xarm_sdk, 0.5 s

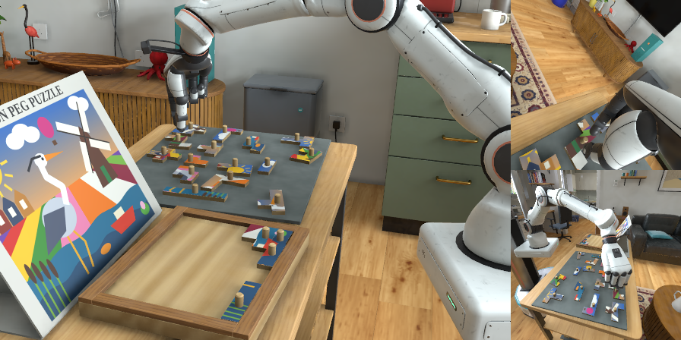R 666 -529 828, -1 1 -100, 26 -97 -1, 4, tips 21 48 177, 22 85 178, 8 62 105, -14 57 93, -30 55 85. Base. Camera 555 983 1301, -5 -93 -37, -100 4 3
arm.set_servo_cartesian([666.0, -529.0, 828.5, -179.3, 0.3, 15.1])
arm.set_gripper_position(25)
arm.move_thumb(21.2, 48.1, 177.0)
arm.move_index(22.5, 84.6, 178.4)
arm.move_middle(8.5, 62.3, 105.0)
arm.move_ring(-13.7, 57.0, 93.3)
arm.move_little(-30.0, 55.1, 84.6)
base.move(0.0, 0.0, 0.0)

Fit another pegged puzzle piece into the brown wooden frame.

arm.set_servo_cartesian([670.4, -536.4, 821.6, -180.1, -0.1, 15.1])
arm.set_gripper_position(24)
arm.move_thumb(21.1, 47.8, 177.0)
arm.move_index(21.7, 84.7, 178.6)
arm.move_middle(8.3, 62.3, 104.5)
arm.move_ring(-13.7, 57.3, 93.0)
arm.move_little(-30.3, 55.1, 84.1)
base.move(0.0, 0.1, 0.0)
